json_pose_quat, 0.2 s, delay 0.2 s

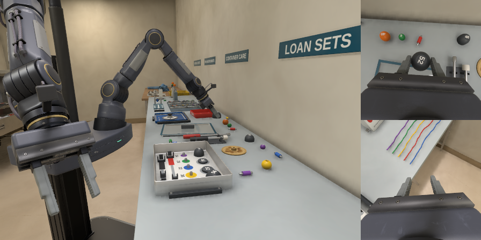R 532 -467 173, 57 -23 -79, -38 -93 0, 51. L 526 506 103, 52 29 -80, 47 -88 -1, 51. Base. Camera 807 -670 366, -39 89 -24, 92 39 -3
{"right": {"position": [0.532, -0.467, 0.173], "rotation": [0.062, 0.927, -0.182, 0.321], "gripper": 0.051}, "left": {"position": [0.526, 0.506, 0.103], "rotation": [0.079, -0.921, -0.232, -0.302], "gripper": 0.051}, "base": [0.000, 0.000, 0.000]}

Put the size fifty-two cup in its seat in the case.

{"right": {"position": [0.533, -0.467, 0.172]}, "left": {"position": [0.544, 0.405, 0.102], "rotation": [0.058, -0.935, -0.167, -0.307], "gripper": 0.041}}
